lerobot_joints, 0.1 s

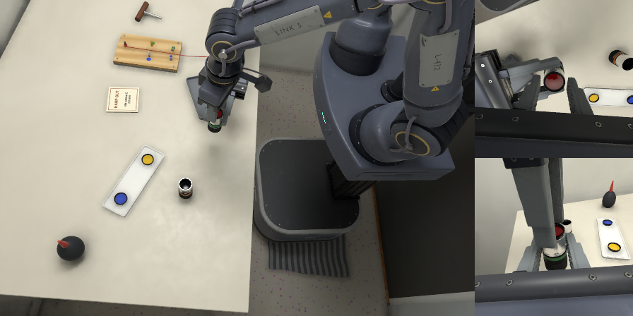R joints 37 86 59 107 -28 2 105, 480 99 126, 26 94 -21, 96 -26 0, 34. L joints -41 42 -34 95 3 53 162, 480 99 159, 1 1 -100, 50 87 1, 37. Torso joints 532. Camera 540 527 787, -14 -43 -89, -99 6 13
{"right_j1.pos": 37.4, "right_j2.pos": 85.9, "right_j3.pos": 59.4, "right_j4.pos": 106.9, "right_j5.pos": -27.9, "right_j6.pos": 2.4, "right_j7.pos": 105.3, "right_grip.pos": 31, "left_j1.pos": -41.3, "left_j2.pos": 42.2, "left_j3.pos": -34.2, "left_j4.pos": 95.0, "left_j5.pos": 2.6, "left_j6.pos": 52.6, "left_j7.pos": 162.0, "left_grip.pos": 34, "t1.pos": 532.4}

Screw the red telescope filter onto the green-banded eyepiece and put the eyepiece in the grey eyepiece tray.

{"right_j1.pos": 37.4, "right_j2.pos": 85.9, "right_j3.pos": 59.4, "right_j4.pos": 106.9, "right_j5.pos": -27.9, "right_j6.pos": 2.4, "right_j7.pos": 105.3, "right_grip.pos": 21, "left_j1.pos": -41.3, "left_j2.pos": 42.2, "left_j3.pos": -34.2, "left_j4.pos": 95.0, "left_j5.pos": 2.6, "left_j6.pos": 52.6, "left_j7.pos": 162.0, "left_grip.pos": 31, "t1.pos": 532.4}
